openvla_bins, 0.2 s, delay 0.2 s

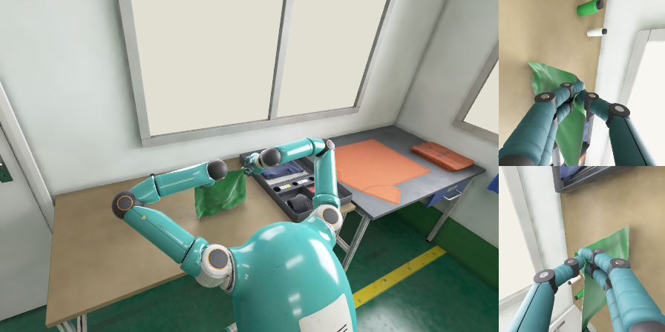R -13 10 1215, -42 19 89, 27 96 -7, 0, tips 0 -1 144, 12 3 146, -12 3 148. L -208 54 1118, -41 17 89, -27 -96 6, 0, tips 0 0 143, 12 -4 148, -12 -4 148. Base. Camera 1727, 8 -83 -55

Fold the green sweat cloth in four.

120 125 141 127 129 126 0 128 128 128 128 128 128 128 128 128 121 125 141 127 129 126 0 128 128 128 128 128 128 128 128 128 128 128 128
